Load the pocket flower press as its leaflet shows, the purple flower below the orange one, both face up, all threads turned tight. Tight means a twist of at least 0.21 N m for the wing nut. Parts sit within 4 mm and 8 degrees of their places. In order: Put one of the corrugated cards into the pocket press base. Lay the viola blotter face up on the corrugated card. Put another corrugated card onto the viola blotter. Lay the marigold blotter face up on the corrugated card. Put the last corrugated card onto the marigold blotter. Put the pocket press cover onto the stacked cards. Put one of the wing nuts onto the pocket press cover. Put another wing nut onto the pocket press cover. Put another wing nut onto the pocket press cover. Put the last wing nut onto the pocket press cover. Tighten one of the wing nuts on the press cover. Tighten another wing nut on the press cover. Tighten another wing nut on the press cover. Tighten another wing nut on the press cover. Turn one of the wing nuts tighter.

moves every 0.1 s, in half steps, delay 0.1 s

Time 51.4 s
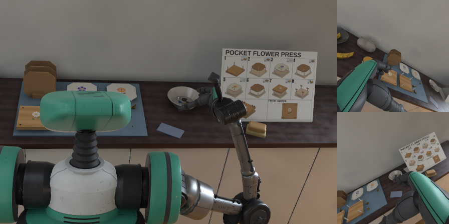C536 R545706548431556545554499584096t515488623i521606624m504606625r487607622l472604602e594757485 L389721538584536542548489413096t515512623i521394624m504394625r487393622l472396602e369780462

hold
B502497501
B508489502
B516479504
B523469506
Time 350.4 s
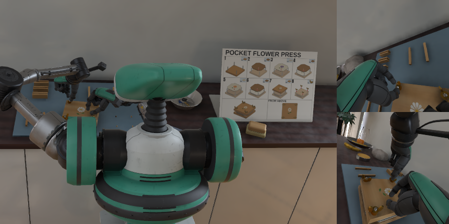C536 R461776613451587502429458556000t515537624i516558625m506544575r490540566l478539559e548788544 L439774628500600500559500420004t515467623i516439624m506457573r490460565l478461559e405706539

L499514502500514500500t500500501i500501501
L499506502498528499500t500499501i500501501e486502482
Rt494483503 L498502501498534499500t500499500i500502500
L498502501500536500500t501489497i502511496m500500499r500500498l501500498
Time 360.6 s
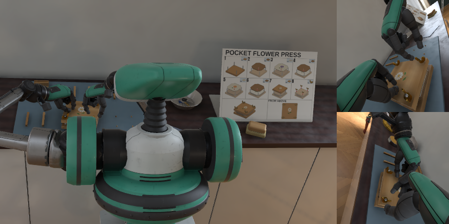C536 R465770602500600500405500530017t515524625i515569625m506544575r490540566l478539559e546773564 L440775613530591528432541439000t515459623i516442626m506456574r490460566l478461559e390726508

Lt499514503
Lt499515503
Lt499515503
Lt499516503
L501516498t499516503
L501518498t499517503
Lt499518504
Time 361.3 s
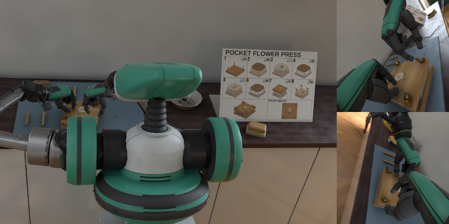C536 R465769602500600500405500530017t515524625i515569625m506544575r490540566l478539559e546772564 L441775613530591528432541439000t515461623i516442626m506456574r490460566l478461559e390726508

L500518500
Lt500520504
L500520500
Lt499521503
Lt499522503
hold
L501520498t499523504
R499492502 Lt499523504
R501476502 Lt499524504
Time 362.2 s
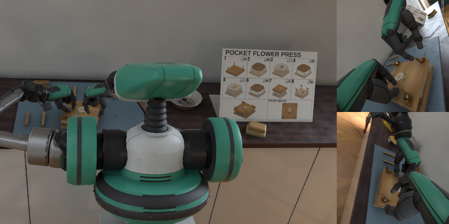C536 R465769602500600500405500530017t515524625i515569625m506544575r490540566l478539559e546772564 L441775613530591528432541439000t515461623i516442626m506456574r490460566l478461559e390726508

R519464505
R550460505 Lt499525504
R573462505 Lt499525503
R579464505
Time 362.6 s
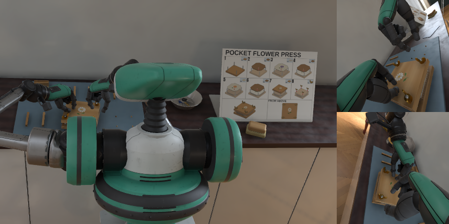C536 R470763602500600501405500531017t515524625i515569625m506544575r490540566l478539559e547771566 L441775613530591528432541439000t515462624i516442626m506456574r490460566l478461559e390726508

R569470504 Lt499526503
R553476502e528496512 L499520498
R532486503
hold
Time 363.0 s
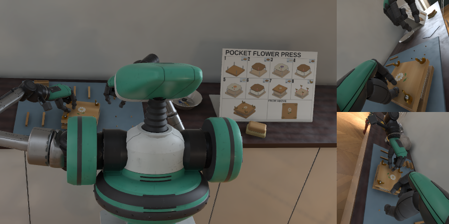C536 R486755603500600501405499531017t515524625i515569625m506544575r490540566l478539559e555771569 L441775613530591528432541439000t515463624i516442626m506456574r490460566l478461559e390726508

R501500502
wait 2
R498502501
hold
R496502501
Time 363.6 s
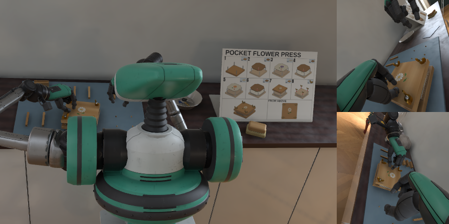C536 R487755603500600500405500530017t515524625i515569625m506544575r490540566l478539559e555771569 L441774613530591528432541439000t515463624i516442626m506456574r490460566l478461559e390726508

Lt500526503
hold
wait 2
R494500500500498500500
R490500497501494502500
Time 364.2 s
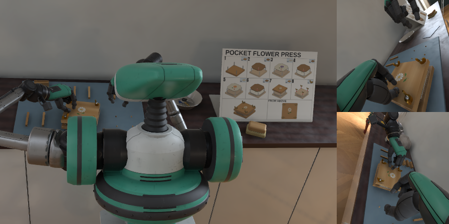C536 R487755603500600500405500530017t515524625i515569625m506544575r490540566l478539559e555771569 L441774613530591528432541439000t515463623i516442626m506456574r490460566l478461559e390726508

R488500492502490507500e508502502
R484498489501486511500e514502504
R481496486501482513500e514502504
R478494483500478516500e514502502
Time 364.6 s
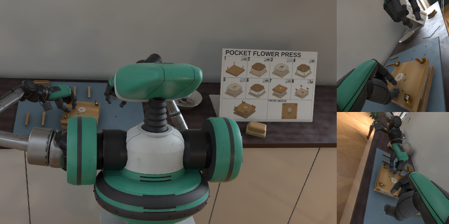C536 R483754600493600502402493520017t515524625i515569625m506544575r490540566l478539559e557771570 L441774613530591528432541439000t515463623i516442626m506456574r490460566l478461559e390726508

R473492478499474518500e518502503 Lt500525504
R472488472500472523500e520502501
R472486465499470527500e525506501
R472482459495470532500e527506501 L499522498
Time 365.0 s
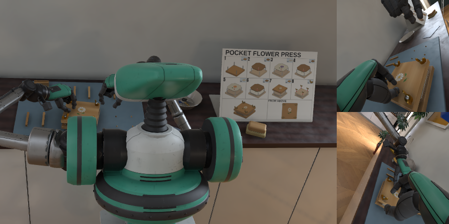C536 R478752595479598500402479503017t515524625i515569625m506544575r490540566l478539559e560772570 L441774613530591528432541439000t515463624i516442626m506456574r490460566l478461559e390726508

R475476456493470533500e527506501
R478468452490470537500e529504500
R480462451487470540500e531504500 L499520498
R486456453482472543500e535504499
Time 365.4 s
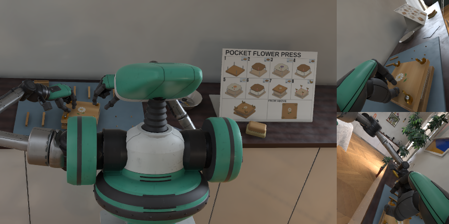C536 R472746584456589488412455483017t515524625i515569625m506544575r490540566l479539559e566772570 L441774613530591528432541439000t515463624i516442626m506456574r490460566l478461559e390726508

R492450454477476546500e538506498 Lt500525502
R498442462473480546500e538504496
R504436470468486547500e538504496
R511432484465492546500e541502495
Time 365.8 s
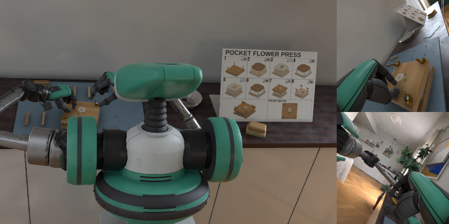C536 R470733574434567466436426480017t515524625i515569625m506544575r490540566l479539559e573773571 L441774613530591528432541439000t515464624i516442626m506456574r490460566l478461559e390726508

R515432500459498545500e543502495
R518434519452504541500e543500493
R519444538447512535500e542500491 L497520497
R517454559445518528500e542500491
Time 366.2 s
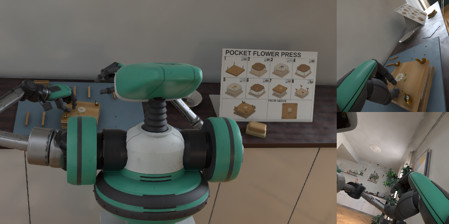C536 R474715576416525451466407511017t515524625i515569625m506544575r490540566l479539559e585772569 L441774613530591528432541439000t515464623i516442626m506456574r490460566l478461559e390726508

R514470576440524521500e539498492 Lt500524504
R496484584434528513500e525500492 L499520498
R464496571432528506500e492506498 Lt500524504
R437506549435524501500
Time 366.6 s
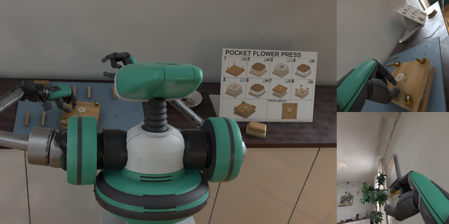C536 R474709590408498462481416552017t515524625i515569625m506544575r490540566l479539559e590771569 L441774613530591528432541439000t515464624i516442626m506456574r490460566l478461559e390726508

R427516532437522497500 Lt500523503
R428526522440520492500e448508502
R430538512444520487500
R439542510455522475500e454494510
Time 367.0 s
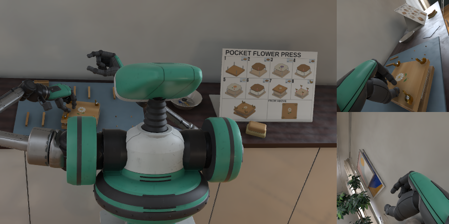C536 R460713597403487480489448585017t515524625i515569625m506544575r490540566l479539559e581773569 L441774613530591528432541439000t516463624i516442626m506456574r490460566l478461559e390726508

R465532523481526462500e476470527
R494512536512526449500e500450539
R512498539530522444500e511440542
R520494534534516443500e516438540
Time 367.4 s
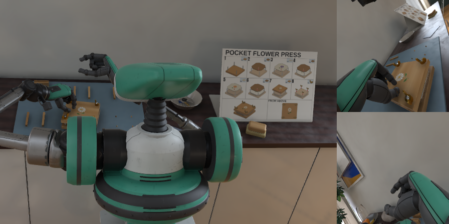C536 R455719604402520502492454589017t515524625i515569625m506544575r490540566l479539559e577765576 L441774613530591528432541439000t516463624i516442626m506456574r490460566l478461559e390726508

R524496527532512442500e518438534 Lt499523503
R528498520530508444500e517440529 L499520498
R529502516527504445500e515444523
R529524514518500443500e512452518 Lt499523502
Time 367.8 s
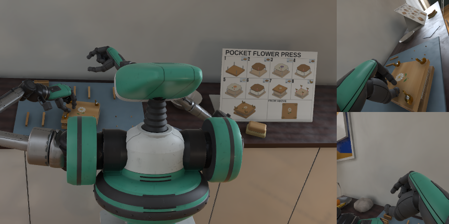C536 R461719609416551515479442579017t515524625i515569625m506544575r490540566l479539559e579756581 L441774613530591528432541439000t515463624i516442626m506456574r490460566l478461559e390726508

R530556510502498438500e507464512
R530584504488498439500e502478509
R530590496480496445500e498484506
R532582488479494449500e497490503
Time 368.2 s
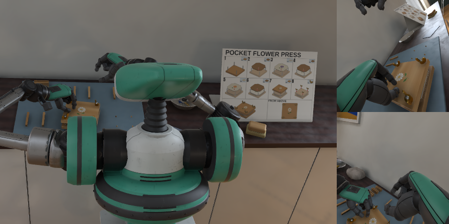C536 R469734610445582513455458579017t515524625i515569625m506544575r490540566l479539559e581748584 L441775613530591528432541439000t515464623i516442626m506456574r490460566l478461559e390726508

R533570484481492455500e495492503
R532556480484492460500e497492503 L499520498t499522504
R530546481485492465500
R525536484487492472500
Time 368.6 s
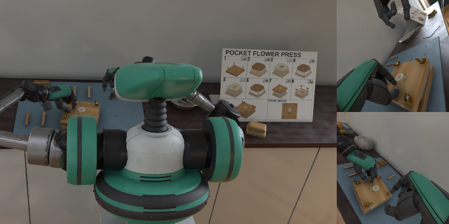C536 R478750605476597497441488580017t515524625i515569625m506544575r490540566l479539559e581746585 L441775613530591528432541439000t515463623i516442626m506456574r490460566l478461559e390726508

R520526489489492478500 Lt499522504
R515518492494494486500
R507510496496496491500
hold
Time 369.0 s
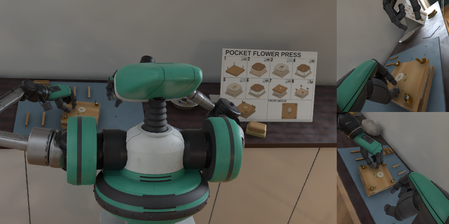C536 R482754603487599491437498577017t515524625i515569625m506544575r490540566l479539559e581745585 L441774613530591528432541439000t515463624i516442626m506456574r490460566l478461559e390726508

R498502501
hold
hold
R487510503t500502500i500499500
R475520501t500504499i500497499m500500499
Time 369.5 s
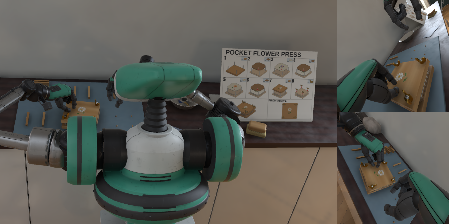C536 R483754602488599491436500577017t515524625i515569625m506544575r490540566l479539559e581745585 L441774613530591528432541439000t515463624i516442626m506456574r490460566l478461559e390726508

R460534502498500499500t501508498i501493498m500500497r500500498l500500498 L499522498
R450544501t500499500i500500501m499500500r500500501l500500501
R446548502m500500501r500500501
R446546502t499496501i499503501
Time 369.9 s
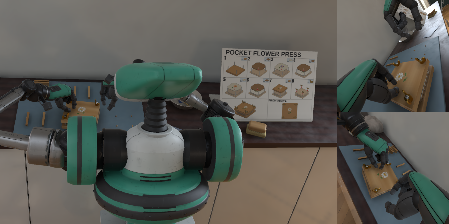C536 R474762602489599490436501577012t515528624i516566625m506543573r490540566l478539559e573748584 L441774613530591528432541439000t515463624i516442626m506456574r490460566l478461559e390726508

R456538500 L499520498
R469526500
R483514502
hold
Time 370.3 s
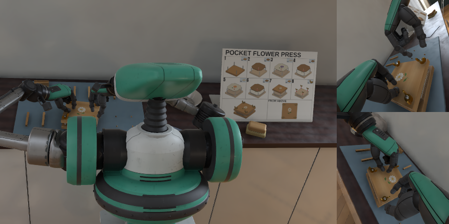C536 R465769602489599490436500577015t515526624i515568625m506544574r490540566l478539560e567750584 L441774613530591528432541439000t515463624i516442626m506456574r490460566l478461559e390726508

hold
Lt499524503
hold
hold
R496514501t500503500i500497500
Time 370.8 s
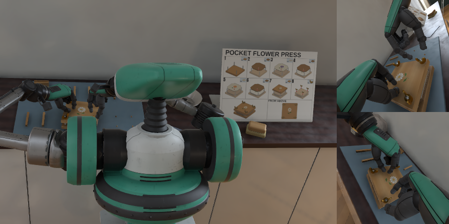C536 R465769602488599490436500577015t515526624i515568625m506544574r490540566l478539560e567750584 L441774613530591528432541439000t515463624i516442626m506456574r490460566l478461559e390726508

R493528502t501508498i501492498m500500499r500500499l501500499
R493532502t500503500i500498500m499500500r499500500l501500500
R496526501500504500500t500503499i500497499m499500500r500500499l500500499
R498516499500516500500t500510497i501490497m500500498r500500498l500500498
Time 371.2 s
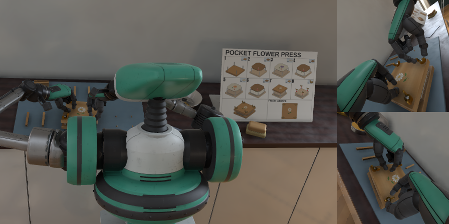C536 R464774602489599490437500577008t515530624i516563625m506544574r490540566l479539560e567752583 L441774613530591528432541439000t515463624i516442626m506456574r490460566l478461559e390726508

R498506499500528500500t500502501i500497501m500500501r500500501l500499500 Lt499524503
R498502501500534500500r500500501l500500501 L499520498
R498502499500536500500t501501500i500500499m500500501l500500501
R498502499501536498500i500497498m500500498r500500498l500501499
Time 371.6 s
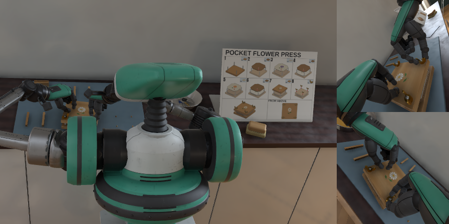C536 R464775602486599493457500590004t515533624i516560625m506543574r490540566l478539560e564753582 L441774613530591528432541439000t515463624i516442626m506456574r490460566l478461559e390726508

R496502499501534498500t501509498i501492498m500500497r500500497l501500497e473494499
R496500501501534498500t502510498i501491498m500500497r500500497l501500497
R498500501498536499500t503511498i502491498m500500497r500500497
R498502501498536499500t504511497i502490497m500500497r500501498l500501498 Lt499524503
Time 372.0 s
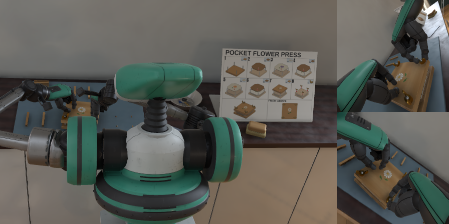C536 R464775602485599497479500598001t513535624i516558625m506544571r490540563l479539557e560753582 L441774613530591528432541439000t515463624i516442626m506456574r490460566l478461559e390726508

R496502501501536498500t504513496i502490497m500500497r500501498
R496502499501536498500r500501498l500501498e469484498
R496504501501536498500t504513496i501491497m500500498r500501498e472472503
R498504501499536498500t504513496i501489496m500500497r500501497l500501498e472468503
